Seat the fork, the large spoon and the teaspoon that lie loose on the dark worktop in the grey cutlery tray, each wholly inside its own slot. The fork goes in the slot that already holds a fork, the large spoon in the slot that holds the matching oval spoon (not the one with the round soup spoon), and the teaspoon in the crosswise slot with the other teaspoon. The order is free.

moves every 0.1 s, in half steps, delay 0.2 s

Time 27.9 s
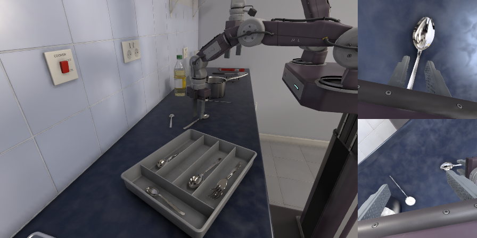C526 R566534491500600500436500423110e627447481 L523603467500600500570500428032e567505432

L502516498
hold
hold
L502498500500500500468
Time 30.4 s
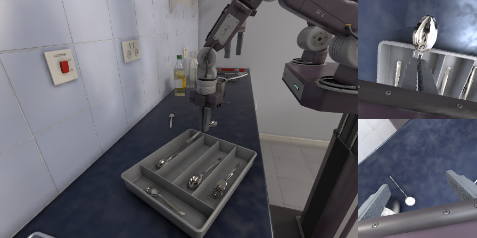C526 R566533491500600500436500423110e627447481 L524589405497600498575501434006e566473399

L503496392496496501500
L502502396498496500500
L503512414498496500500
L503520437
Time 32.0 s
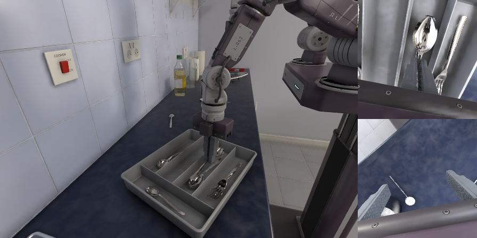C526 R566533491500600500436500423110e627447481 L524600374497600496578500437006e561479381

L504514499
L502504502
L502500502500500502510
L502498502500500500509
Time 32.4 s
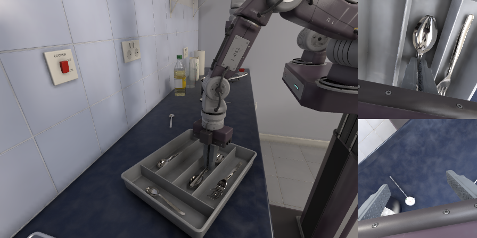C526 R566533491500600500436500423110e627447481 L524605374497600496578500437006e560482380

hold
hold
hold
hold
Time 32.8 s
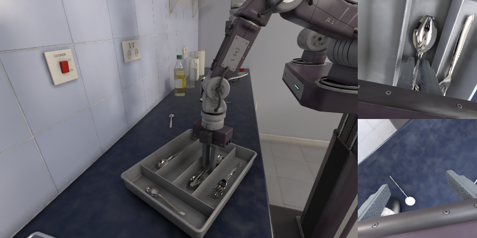C526 R566533491500600500436500423110e627447481 L524605374497600496578500437015e559482381

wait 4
L502498502
hold
hold
L502498502
hold
L502494502
L502470502
L501444504500498502500
L495426519502494502500
L487422543507490503523
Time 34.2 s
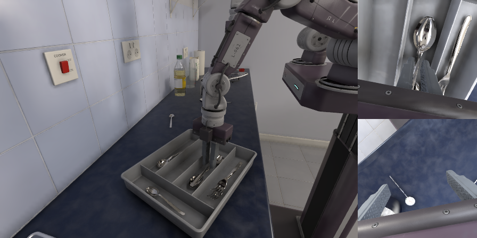C526 R566533491500600500436500423110e627447481 L524601374497600496578500438015e560480381

L477442573513482504500
L469470597519476505500
L463488610523472506500
L461496613523472506500
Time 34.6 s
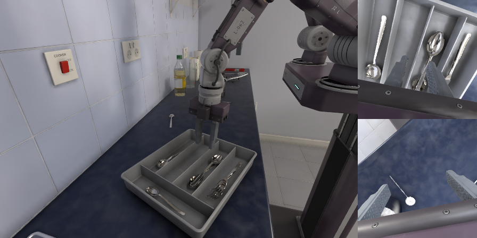C526 R566533491500600500436500423110e627447481 L519587388494600504585507448038e566471387

L461498613523472504500
L463498612525472504500
L463498612527472503500
L463498610527472503500
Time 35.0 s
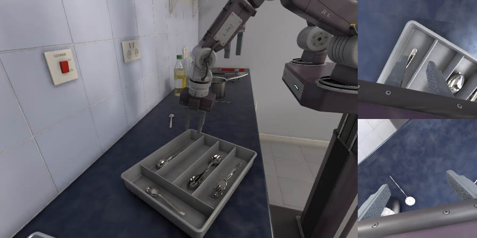C526 R566534491500600500436500423110e627447481 L511587412489598518594517469038e564475395

L461498611527474501500
L461498613526474499500
L461500613526474499500
L463500612526474499500
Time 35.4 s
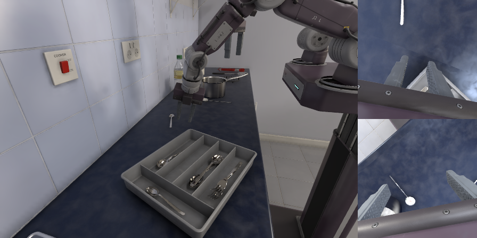C526 R566533491500600500436500423110e627447481 L502586435484593532598520491038e561482402

L463504610528474499500
L463512608528476497500
L465530602526478497500
L470548591524480498500
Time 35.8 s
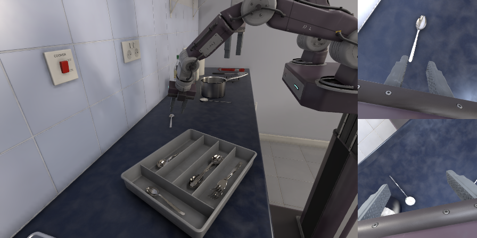C526 R566533491500600500436500423110e627447481 L494588458479587545598517513038e559493410

L479560563518486499500
L488562535510492500500
L495540515
L499514504
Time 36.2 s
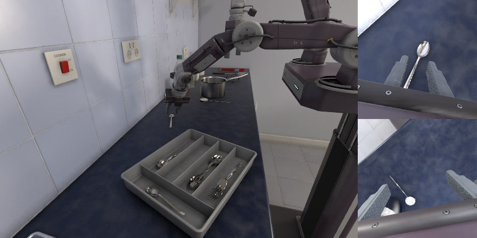C526 R566534491500600500436500423110e627447481 L490598471476582552596513524038e557507415

hold
hold
hold
hold
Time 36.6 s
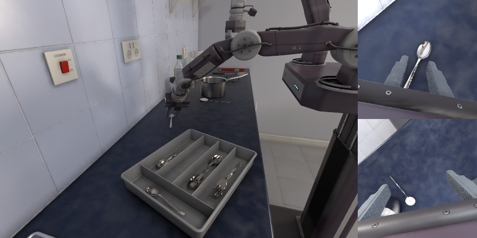C526 R566533491500600500436500423110e627447481 L489601472475581552596513525038e557514415

L502500498
hold
L502500498
hold
hold
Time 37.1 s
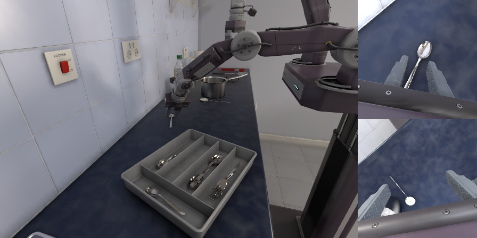C526 R566533491500600500436500423110e627447481 L489602472475581552596513525038e557514415

hold
L500510502
L499520506502498500500
L499524506
L499518504500500500478
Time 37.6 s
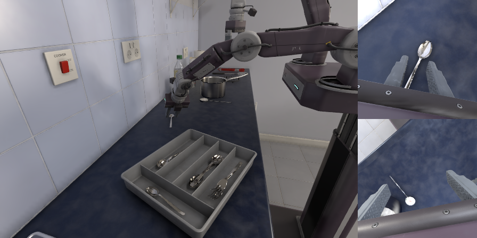C526 R566533491500600500436500423110e627447481 L488604472475581552596513525038e557518415

L500510502
L502504502
hold
hold
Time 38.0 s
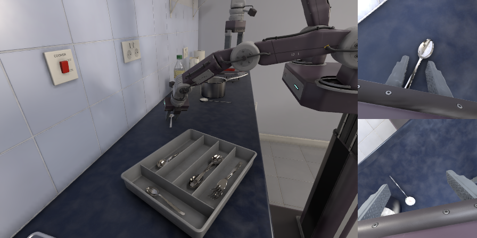C526 R566533491500600500436500423110e627447481 L488607473475581553596513525016e558523416

L502496498500500500484
hold
hold
hold
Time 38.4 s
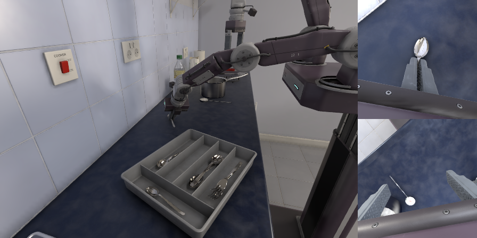C526 R566533491500600500436500423110e627447481 L488607474475581553596513525005e558523416

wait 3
L504498499
hold
L504496499
hold
hold
L504498499
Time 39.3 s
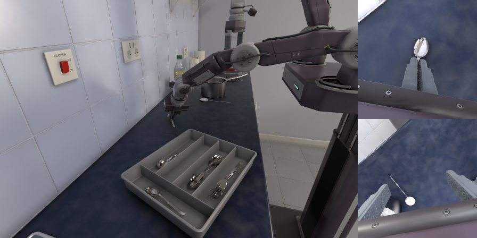C526 R566533491500600500436500423110e627447481 L488607474475581553596513525005e558523416

L504494499
L504474497
L502452489500498500500
L503440461500494498500
L504442432499490496500
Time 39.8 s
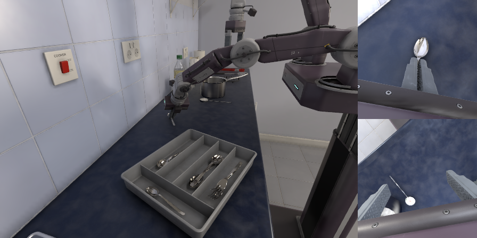C526 R566533491500600500436500423110e627447481 L488604473475581553596513526005e557520416

L504454410499488494500
L502470398497488494500
L501482394497486494500
L503488394499486492500
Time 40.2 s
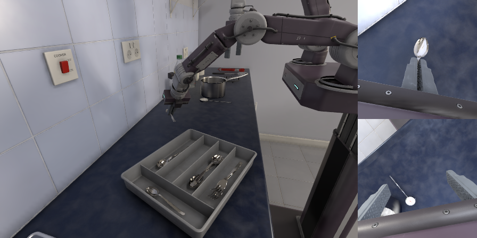C526 R566533491500600500436500423110e627447481 L488593456472582550593511534005e556499408

L503492394499486492500
L503494392497484494500
L501494392497484496500
L501492394499484494500
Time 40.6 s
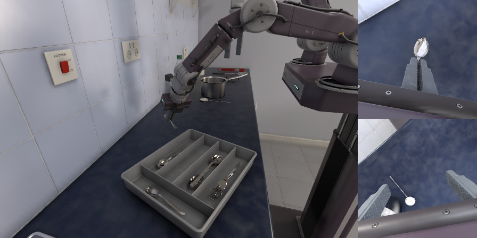C526 R566533491500600500436500423110e627447481 L488591436471583547590507542005e556493399

L503494394499486494500
L501494392497484496500
L501492394497484496500
L501492394499484494500
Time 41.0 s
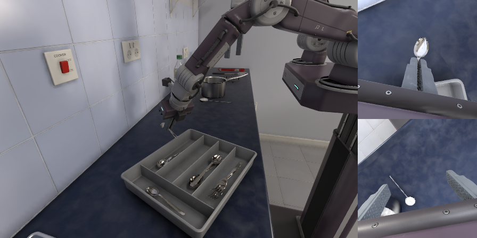C526 R566533491500600500436500423110e627447481 L488590411468585542584505554005e556488384

L501492394499484496500
L502494396499484496500
L502492396497484496500
L502492396497484496500
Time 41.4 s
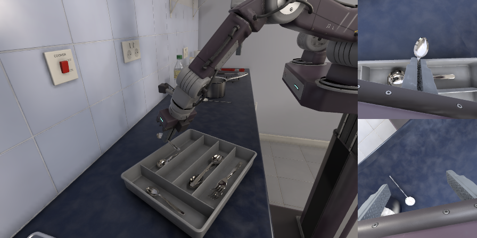C526 R566533491500600500436500423110e627447481 L487588388466586538578502563005e558488373

L502494396500484498500
L499496394500484498500
L499498394500484498500
L500502400500486498500
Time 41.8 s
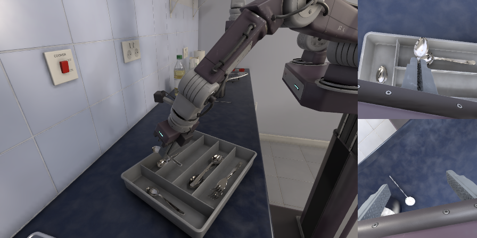C526 R566533491500600500436500423110e627447481 L487587366464587534570501572005e560491362

L501512416498488498500
L501520439498490498500
L503516469
L503504491
